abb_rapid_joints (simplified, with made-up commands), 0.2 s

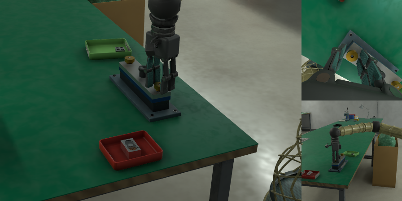R joints 98 18 86 89 98 89 -144, 764 91 94, 0 0 -100, 57 -83 0, 43. Torso joints 461. Base. Camera 1086 1313 716, -21 -86 -47, -98 21 4
MoveAbsJ [98.4,18.2,86.1,89.1,97.9,88.9,-143.8], v10, fine, tool0;
g_MoveTo 42.6;
Set_torso [461.1];
Set_base [0.0,0.0,0.0];

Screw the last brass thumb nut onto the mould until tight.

MoveAbsJ [98.4,18.2,86.1,89.2,97.9,88.9,-145.3], v10, fine, tool0;
Set_base [0.1,0.0,0.0];
